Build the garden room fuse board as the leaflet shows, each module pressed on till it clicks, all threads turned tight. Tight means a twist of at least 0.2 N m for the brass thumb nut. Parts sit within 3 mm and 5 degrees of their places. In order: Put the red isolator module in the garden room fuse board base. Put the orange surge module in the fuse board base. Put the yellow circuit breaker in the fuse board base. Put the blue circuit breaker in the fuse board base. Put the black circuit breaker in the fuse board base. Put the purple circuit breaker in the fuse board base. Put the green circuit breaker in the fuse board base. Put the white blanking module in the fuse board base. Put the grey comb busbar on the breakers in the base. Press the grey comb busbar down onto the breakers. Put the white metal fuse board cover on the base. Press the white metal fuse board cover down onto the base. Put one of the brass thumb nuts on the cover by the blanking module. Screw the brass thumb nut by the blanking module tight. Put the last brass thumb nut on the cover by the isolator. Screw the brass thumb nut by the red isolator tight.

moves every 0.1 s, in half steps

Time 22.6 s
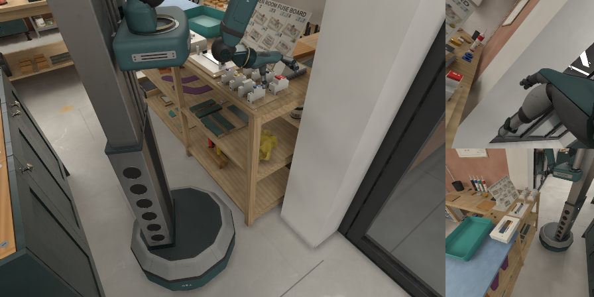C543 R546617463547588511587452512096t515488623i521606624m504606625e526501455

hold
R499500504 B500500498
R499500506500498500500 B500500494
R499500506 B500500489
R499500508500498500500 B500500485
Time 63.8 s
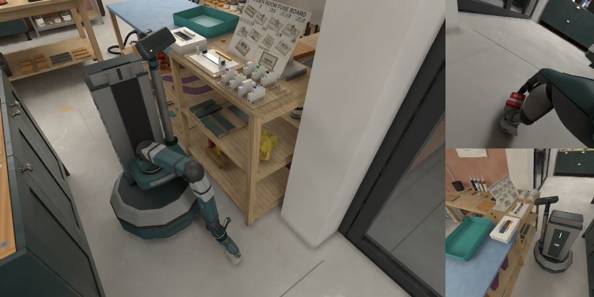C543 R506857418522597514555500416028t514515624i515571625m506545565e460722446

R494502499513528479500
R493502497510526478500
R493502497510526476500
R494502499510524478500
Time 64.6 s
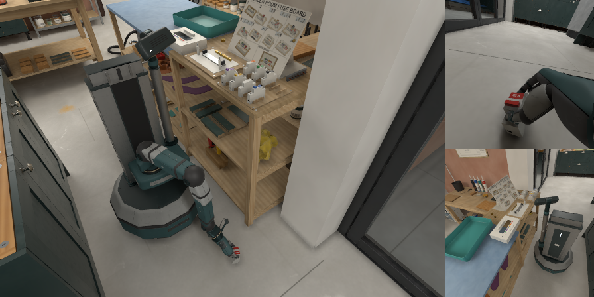C543 R506858418548586515530500405028t515515625i515570625m506545565e460727445

hold
R500504500496490511500t500508499i500493499
R502502500492480522500t500507499i500494499m500500501
R502502500489474526500t499506499i500495499
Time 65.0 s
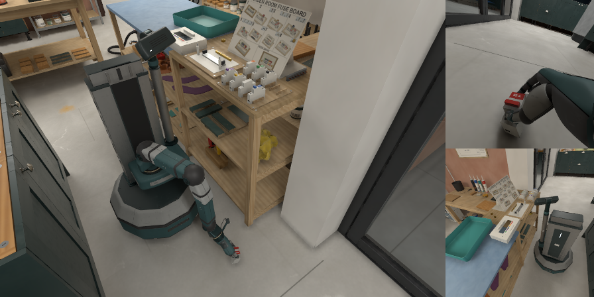C543 R506858418539591516538499408028t517515625i515571625m506545565e460726445

R504502499489472526500m500499502
R504502501488470525500t497505500i501496500m500499502
R504502501486470523500m500499502
R502502502486468523500m500500502
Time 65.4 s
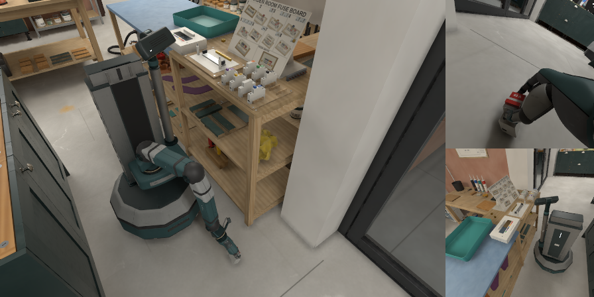C543 R506858418523596514553499415028t518514625i515570626m506544567e460723446

R505504503486468521500t496505499m500500502
R505504503485468519500
R505502503483468517500
R503502504483466517500m500500501
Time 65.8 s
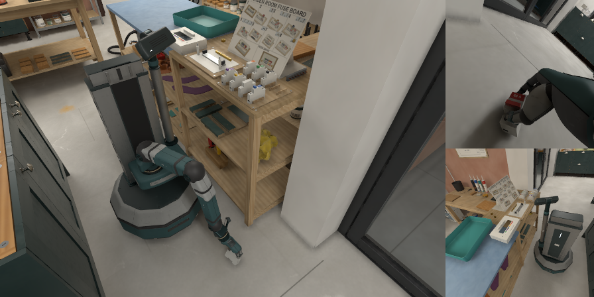C543 R507858418508599507571499429028t515514624i515570626m506544569e460722447

R505500503484468515500
R503498504490480510500
R502498502
hold
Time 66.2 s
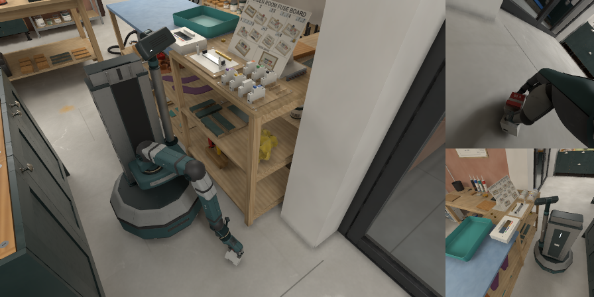C543 R507859419500600500580500441028t514514624i515571626m506544569e461722448

hold
R495498495500502500500
R492498489
R489496484500504500500t501505500
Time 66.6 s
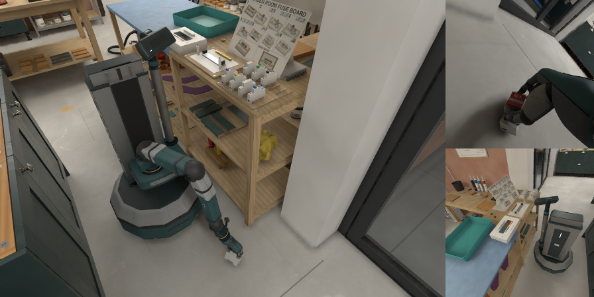C543 R506858417500600500580500440028t514514624i516571626m506544569e461721447

R489496484500504500500
R487498484500504500500
R487500484500504500500
R487502482500504500500
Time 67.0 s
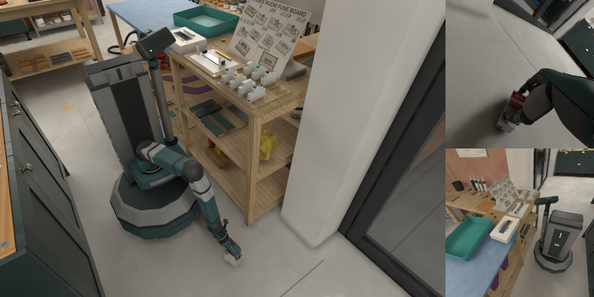C543 R504858415500600500578500438028t514514624i516571626m506544569e459721445

R487502482500504500500
R487504482500504500500
R489504484500504500500
R492504489t503506500
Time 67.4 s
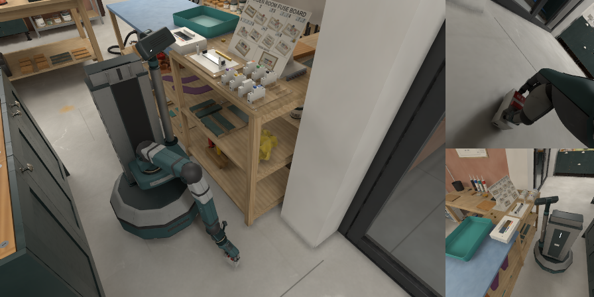C543 R501858411500600500576500435028t514514624i516571626m506544569e458721444

hold
hold
hold
R500498500
hold
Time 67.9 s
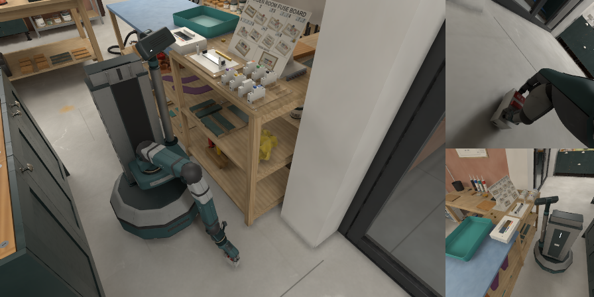C543 R501858411500600500576500435028t515515625i516571626m506544569e457721443

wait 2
R500502498t501505499i500496499
Rt500502500i500498500
R500500500t500499500i500501500
Rt500498500i500503500
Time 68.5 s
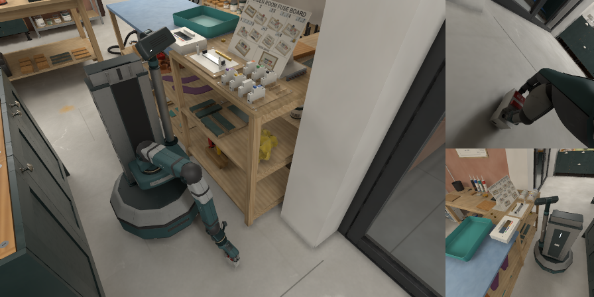C543 R501858411500600500576500435029t516513625i515572626m506544569e457721443

Rt500496500i500505500
Rt500493500i500511500m500500502
Rt500496500i500509500m500500503
Rt500501500m500500504
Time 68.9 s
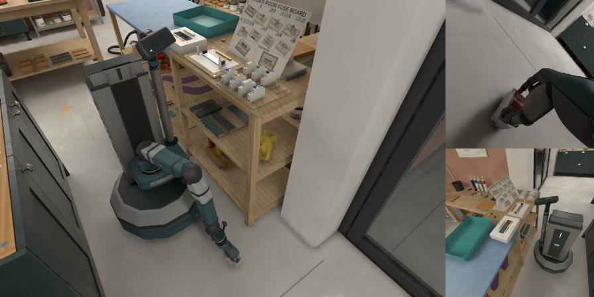C543 R501858411500600500576500435040t516508625i515581626m506544572e457721443

Ri500501500
R498502500t500504500
R494506499t499502500m500500501
R494508499500502500500
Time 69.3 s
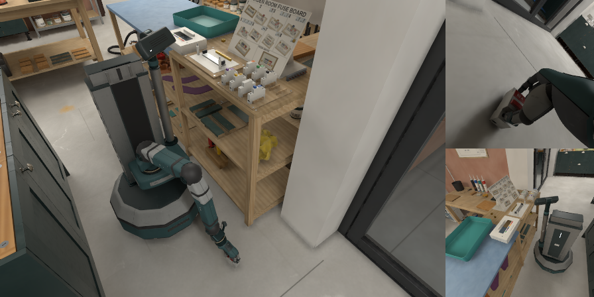C543 R501858411500600500576500435037t516511625i515582626m506544574e457721443

Rt499502500i500498500
Rt499509499i501492499m500500498
Rt499516498i501484498m500500497
Rt500521497i502479497
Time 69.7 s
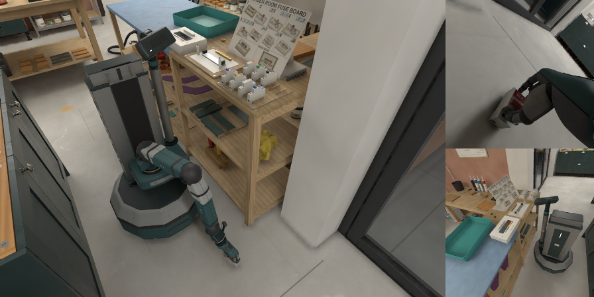C543 R501858411500600500576500435033t516515624i516582626m506544572e457722443

R496506503t500517498i501481497m500500497
Rt500515498i501482497m500500497
Rm500500497
Rt500514498i501483498m500500497
Rt500513498m500500497
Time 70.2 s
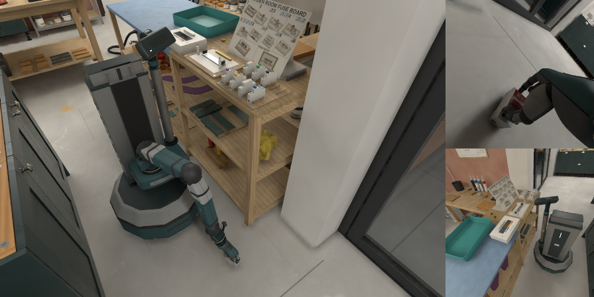C543 R501858411500600500576500435032t516516624i515582626m506544568e457721443

Rm500500497
Ri502484498m500500497
R496502501m500500497
R496500501
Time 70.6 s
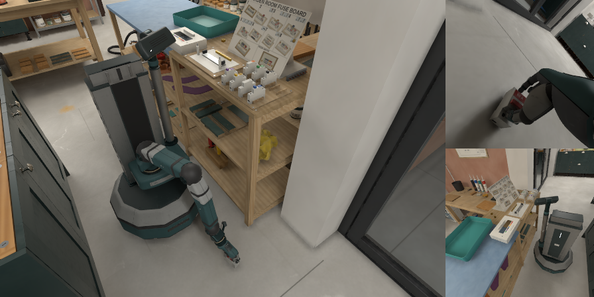C543 R500858411500600500576500435032t516516624i516582626m506544564e457721443

R498498500
Rm500501499
hold
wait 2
R498496502t500511499i501486499
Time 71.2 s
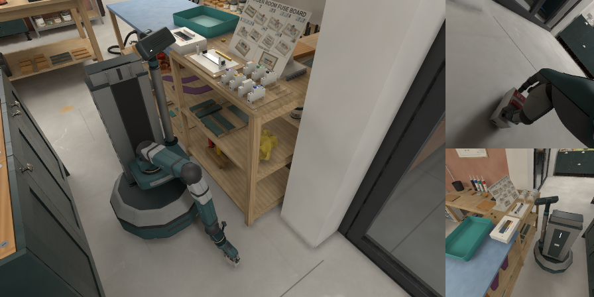C543 R500858411500600500576500435033t516516624i516582626m506545563e457721443

R494492503t500505500i500494500
Rt500499500i500501500
Rt500498500i500503500
Ri500502500
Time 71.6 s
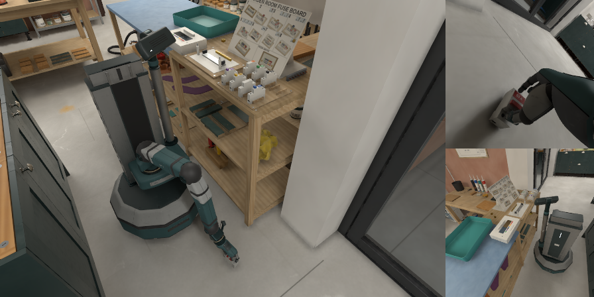C543 R499857411500600500576500435035t516514624i516583626m506545563e457720443

Rt500498500i500499500m500500501
R500500502i500498500
Rt500498500i500499500m500499505
Rm500498507
Rt499498500m500498507
